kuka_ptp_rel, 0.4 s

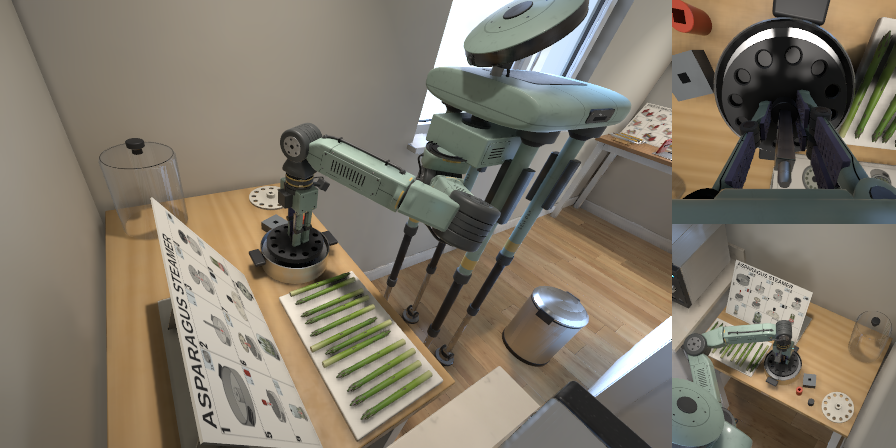R joints -55 104 76 110 -108 -97 -69, 671 -17 932, 0 0 -100, -20 98 0, 28. Torso joints 605. Base. Camera 925 543 1423, -45 -67 -59, -87 47 12

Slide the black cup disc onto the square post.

PTP_REL {A1 -0.01, A2 -0.10, A3 0.13, A4 0.06, A5 0.14, A6 0.09, A7 -0.02}
GRIP(43.3)
